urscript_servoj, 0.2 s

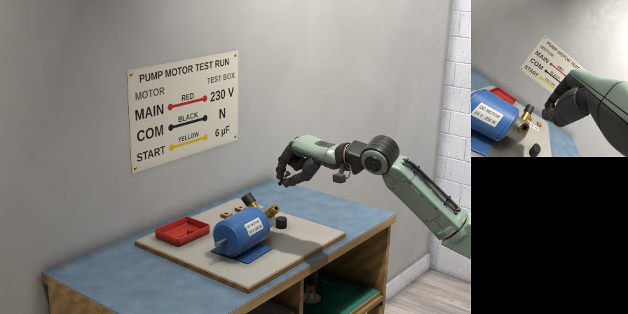R joints -8 -2 134 -24 -59 18, 618 5 191, 61 -15 -78, 76 -17 63, 0, tips 20 46 149, 22 68 150, 8 53 79, -13 50 70. Torso joints 609. Base. Camera 37 1484 751, 42 -86 -30, -90 -44 0
servoj([-0.1379, -0.0376, 2.3315, -0.4211, -1.0285, 0.3099])
rq_move(255)
set_thumb([0.020, 0.046, 0.149])
set_index([0.022, 0.068, 0.150])
set_middle([0.008, 0.053, 0.079])
set_ring([-0.013, 0.050, 0.070])
set_torso([0.609])
set_base([0.000, 0.000, 0.0000])

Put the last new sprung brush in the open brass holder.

servoj([-0.1751, -0.1673, 2.2961, -0.5243, -0.8065, 0.4397])
rq_move(254)
set_thumb([0.021, 0.051, 0.147])
set_index([0.023, 0.062, 0.148])
set_base([0.000, 0.000, 0.0003])
